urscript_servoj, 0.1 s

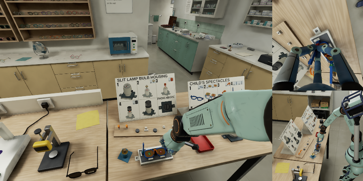R joints -9 14 125 4 17 -128, 438 85 69, 28 9 -96, -67 73 -13, 4, tips 0 -13 146, 5 3 144, -9 6 146. Torso joints 289. Base. Camera 60 217 659, 83 6 -56, 8 -100 0
servoj([-0.1652, 0.2388, 2.1824, 0.0672, 0.3029, -2.2318])
rq_move(249)
set_thumb([0.000, -0.013, 0.146])
set_index([0.005, 0.003, 0.144])
set_middle([-0.009, 0.006, 0.146])
set_torso([0.289])
set_base([0.000, 0.000, 0.0000])

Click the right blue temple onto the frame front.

servoj([-0.1644, 0.1925, 2.1882, 0.0605, 0.3433, -2.2253])
rq_move(203)
set_thumb([0.000, -0.025, 0.146])
set_index([0.019, 0.011, 0.146])
set_middle([-0.020, 0.012, 0.146])
